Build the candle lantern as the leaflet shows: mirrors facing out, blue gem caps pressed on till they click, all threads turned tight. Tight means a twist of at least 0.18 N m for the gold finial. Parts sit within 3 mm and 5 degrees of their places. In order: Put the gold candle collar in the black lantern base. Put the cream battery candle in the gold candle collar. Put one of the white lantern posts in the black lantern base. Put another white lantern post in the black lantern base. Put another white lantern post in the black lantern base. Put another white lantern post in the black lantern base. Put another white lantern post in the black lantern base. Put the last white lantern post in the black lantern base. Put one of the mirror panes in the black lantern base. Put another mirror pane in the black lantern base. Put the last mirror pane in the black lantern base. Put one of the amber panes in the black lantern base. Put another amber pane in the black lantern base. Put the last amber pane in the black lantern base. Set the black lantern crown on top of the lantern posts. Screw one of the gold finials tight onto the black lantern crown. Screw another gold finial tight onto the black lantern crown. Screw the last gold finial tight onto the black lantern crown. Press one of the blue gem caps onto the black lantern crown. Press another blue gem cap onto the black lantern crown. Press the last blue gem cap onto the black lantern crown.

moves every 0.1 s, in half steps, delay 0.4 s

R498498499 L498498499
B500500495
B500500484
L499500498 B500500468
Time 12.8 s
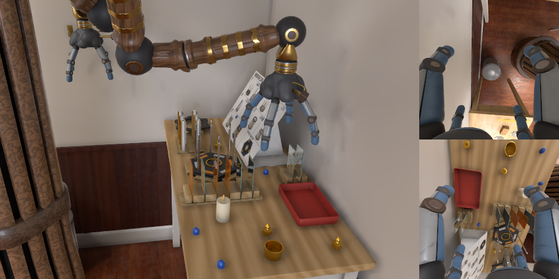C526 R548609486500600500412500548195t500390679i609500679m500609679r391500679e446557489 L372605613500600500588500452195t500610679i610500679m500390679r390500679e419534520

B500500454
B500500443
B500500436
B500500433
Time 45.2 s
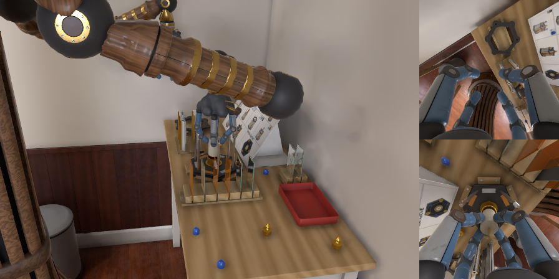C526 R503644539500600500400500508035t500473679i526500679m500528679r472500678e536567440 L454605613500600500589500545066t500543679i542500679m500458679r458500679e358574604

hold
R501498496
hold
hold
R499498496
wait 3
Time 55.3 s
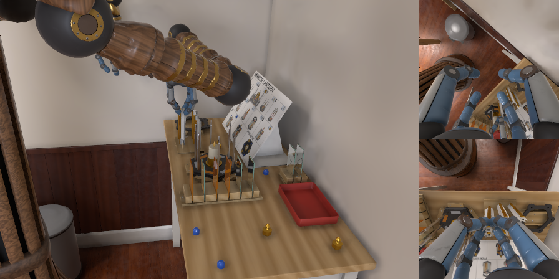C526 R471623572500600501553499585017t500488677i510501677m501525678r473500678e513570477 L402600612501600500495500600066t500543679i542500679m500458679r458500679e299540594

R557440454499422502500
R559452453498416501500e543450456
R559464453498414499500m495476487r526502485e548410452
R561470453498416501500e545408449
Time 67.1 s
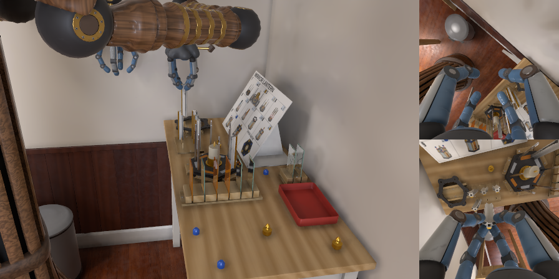C526 R473603581500600501422500438018t500475679i526501678m500512679r488499677e517536485 L402600612501600500495500600066t500543679i542500679m500458679r458500679e300540594

R563484458500594500500e532500459
R562482457498592501500e528504460
R565482458498594501500e526504461
R565484458498594499500e525498459
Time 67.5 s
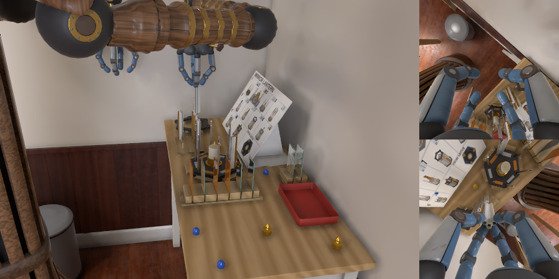C526 R487599573500600501400500503017t500475678i526501678m501512679r488499677e527535475 L402600612501600500495500600066t500543679i542500679m500458679r458500679e300540594

R565484458499592498500e523502460
R563482458500592500500e523502458
R562484457500592500500e521504458
R557492460500584500500i474495485m499475483r522504485e516508468
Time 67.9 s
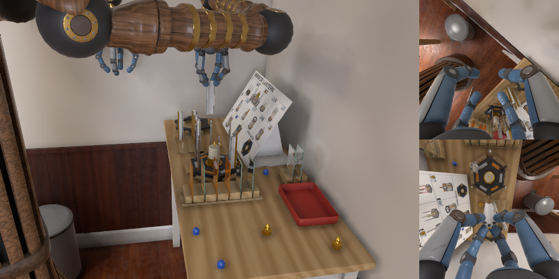C526 R502596564500600500428500569017t500475678i526501678m501512679r488499677e534535464 L402600612501600500495500600066t500543679i542500679m500458679r458500679e299540594

R543514469498564501500e510514476
R527526479498542501500
R512520490499520498500
R501510496
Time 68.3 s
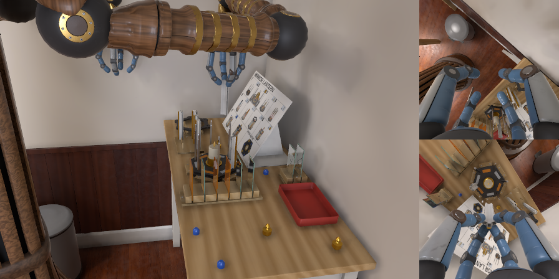C526 R516593555501600501489499599018t500475678i526501678m501512679r488499677e539537453 L402600612501600500495500600066t500543679i542500679m500458679r458500679e299540594

hold
R499498496
hold
hold
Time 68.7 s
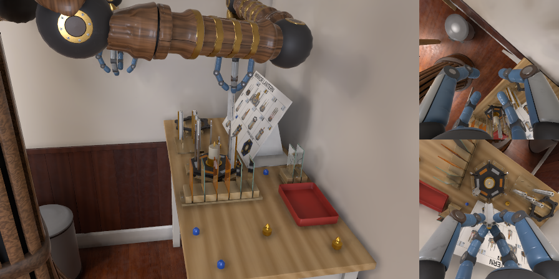C526 R519597552501600500509500600018t500475678i526500678m501512679r488499677e540539451 L402600612501600500495500600066t500543679i542500679m500458679r458500679e299540594

hold
R499500496502496501500
R496500495503492503500
R496500495503494503500
R499502496
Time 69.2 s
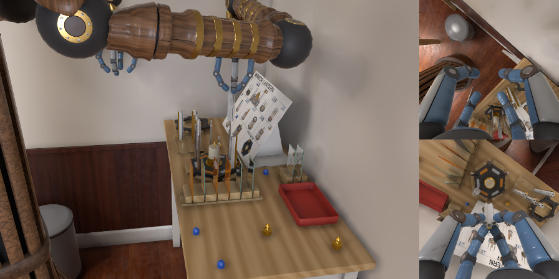C526 R519598552501600500508500600018t500475678i526500678m501512679r488499677e540539451 L402600612501600500495500600066t500543679i542500679m500458679r458500679e299540594

R501506496i474494486m499475484r522505486
R499512496
R499514496
R499512496
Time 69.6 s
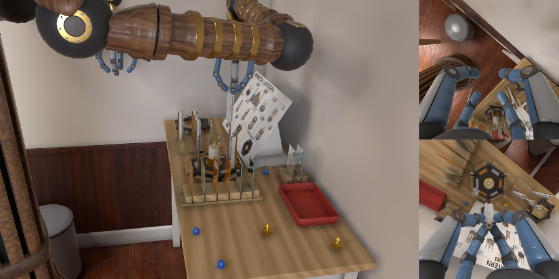C526 R519598552499600502505499600018t500475678i526500678m501512679r488499677e540541449 L402600612501600500495500600066t500543679i542500679m500458679r458500679e299540594

R501506498
hold
hold
hold
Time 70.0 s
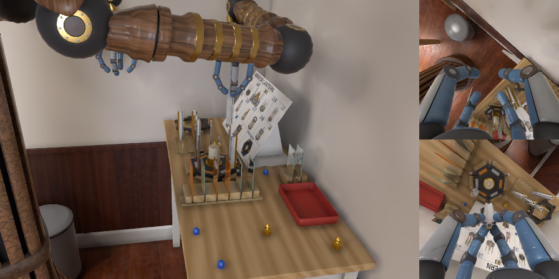C526 R519601552499600501505499600018t500475678i526500679m501512679r488500678e540543449 L402600612501600500495500600066t500543679i542500679m500458679r458500679e299540594

R499518496
R499542496e496518501
R499564496e493528504
R499576496e491540498
R499582496e489544499
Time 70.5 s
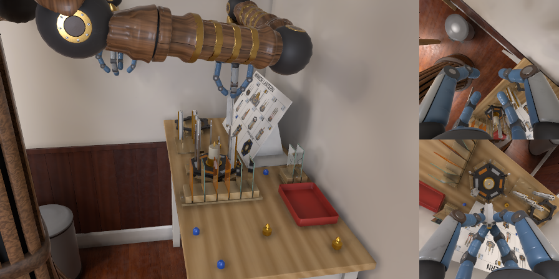C526 R519602552499600502505498600018t500475678i526500679m501512679r488500678e540544449 L402600612501600500495500600066t500543679i542500679m500458679r458500679e299540594

R499582496e488542501
R499576496
R499566496
R499548496
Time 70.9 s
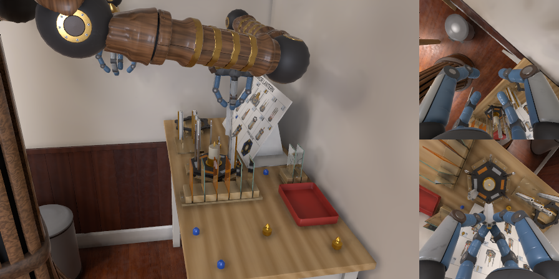C526 R519617552499600501505499600018t500475678i526500679m501512679r488500678e538551448 L402600612501600500495500600066t500543679i542500679m500458679r458500679e299540594

R501528498t501518490i473495485m498475484r521503486
R499514498
R499508496
R499504496
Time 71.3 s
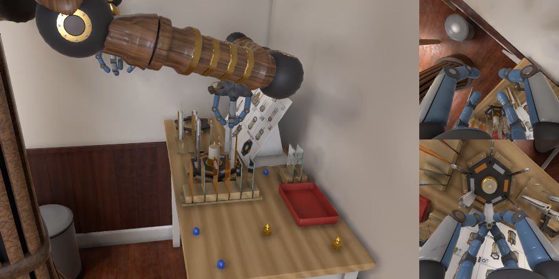C526 R519634552499600501505499600018t500475678i526500679m501512679r488500678e536559448 L402600612501600500495500600066t500543679i542500679m500458679r458500679e299540594

hold
hold
Rt500510495i486497493m499487492r511502493
R501498498t500500501i499500500m500499500r501500500
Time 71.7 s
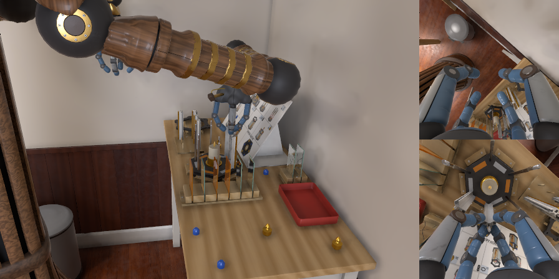C526 R519637552499600501505499600018t500475678i526500679m501512679r488500678e535561448 L402600612501600500495500600066t500543679i542500679m500458679r458500679e299540594

Rt500499500i501500500m500501500r499500500
Rt500499500i501500500m500501500r499500500
R499500496t500498499i502500499m500502499r498501499
Rt500498499i502500499m500502499r497501499
Rt500491499i509500499m500514499r485501500
R499494498t500490500i509500500m499520500r482500501
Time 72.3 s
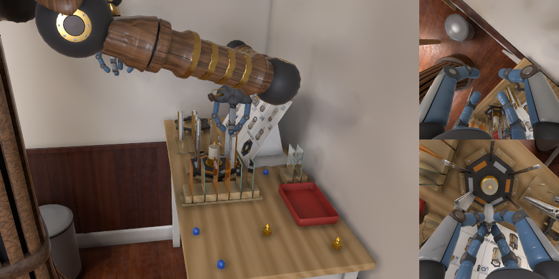C526 R519637552499600501505499600022t500473679i528500679m501514679r486499678e535561448 L402600612501600500495500600066t500543679i542500679m500458679r458500679e299540594

R499478498t500494500i506500500m499517500
R498456499t500500501i500500501m499510501r491500501e507474508
R489430505500502500500t500503501e506462515
R479418513500506500500t500503500i497500500e502460527
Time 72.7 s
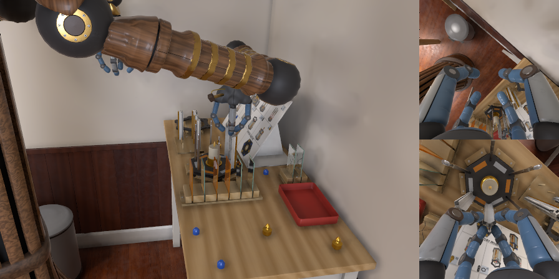C526 R519637552499600501505499600040t500465678i534500678m501524678r475500678e535561448 L402600612501600500495500600066t500543679i542500679m500458679r458500679e299540594

R462434528500512500500
R444464542498516501500i499500500
R427492557498520501500
R416510569500524500500e450506584
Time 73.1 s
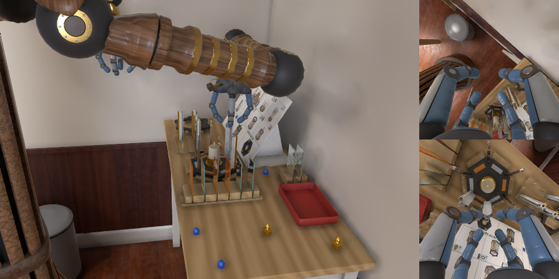C526 R517623554500600502507498600049t500465679i535500679m500534679r467500679e537553450 L402600612501600500495500600066t500543679i542500679m500458679r458500679e299540594

R410518570500526500500e443502588
R412516568500526500500e438504585
R412516570502526499500e432508581
R412516570502526499500e426506580
